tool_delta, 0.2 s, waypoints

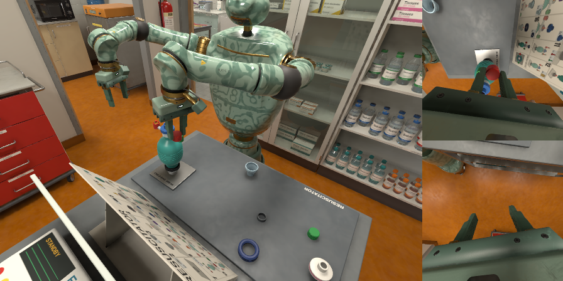R -363 388 772, 0 100 0, -35 0 -94, 70. L -95 359 506, -7 99 9, -81 0 -59, 30. Base. Camera 625, 1 61 79, 100 -2 0

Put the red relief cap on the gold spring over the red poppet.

R500500500 L443502488499497497498 B500500500
